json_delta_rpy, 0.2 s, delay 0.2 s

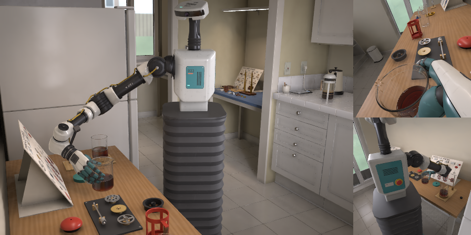R 355 -416 83, -23 79 -58, 96 28 0, 96, tips 15 -24 116, 21 121 114, 4 116 120, -13 116 116, -28 113 96. Base. Camera 1750 -131 686, -97 2 -26, 2 100 1

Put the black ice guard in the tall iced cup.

{"arm": {"position": {"x": 3.3, "y": -9.4, "z": 28.2}, "thumb": {"thumb_x": 0.0, "thumb_y": -1.1, "thumb_z": -1.6}, "index": {"index_x": 0.1, "index_y": -2.2, "index_z": 1.0}, "middle": {"middle_x": -0.1, "middle_y": 0.9, "middle_z": -0.9}}}
